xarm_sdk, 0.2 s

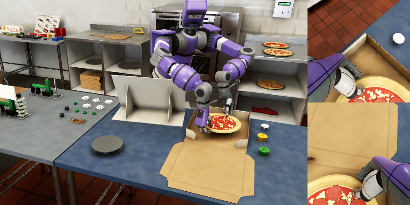R 580 -251 876, -11 64 -76, 21 -73 -65, 14, tips 15 34 125, 22 63 127, 4 63 126, -10 40 66. L 525 -56 875, 47 -50 -73, 21 -74 64, 13, tips 15 -35 124, 22 -64 126, 4 -63 126, -10 -40 66. Base. Camera 1460 -1166 1570, -77 49 -41, 54 84 1
right.set_servo_cartesian([580.2, -251.0, 875.9, -139.7, -3.2, 13.1])
right.set_gripper_position(125)
right.move_thumb(14.9, 34.1, 124.8)
right.move_index(21.8, 63.4, 126.5)
right.move_middle(3.8, 63.0, 125.6)
right.move_ring(-9.9, 40.3, 65.7)
left.set_servo_cartesian([525.0, -56.1, 875.2, 138.5, -14.2, 27.9])
left.set_gripper_position(117)
left.move_thumb(14.8, -35.3, 124.5)
left.move_index(22.4, -64.0, 126.5)
left.move_middle(4.5, -63.1, 125.7)
left.move_ring(-10.3, -39.9, 66.1)
base.move(0.0, 0.0, 0.0)

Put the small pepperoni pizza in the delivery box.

right.set_servo_cartesian([580.2, -251.0, 864.8, -139.9, -3.3, 13.1])
right.set_gripper_position(2)
right.move_thumb(14.4, 39.5, 123.4)
right.move_index(21.1, 58.4, 125.1)
right.move_middle(3.9, 60.5, 124.8)
right.move_ring(-9.8, 40.2, 66.4)
left.set_servo_cartesian([524.0, -55.8, 863.2, 138.5, -14.2, 27.8])
left.set_gripper_position(0)
left.move_thumb(14.8, -38.6, 123.6)
left.move_index(22.0, -59.6, 125.3)
left.move_middle(4.3, -61.1, 125.3)
left.move_ring(-10.4, -40.0, 66.1)
base.move(0.1, 0.0, 0.0)
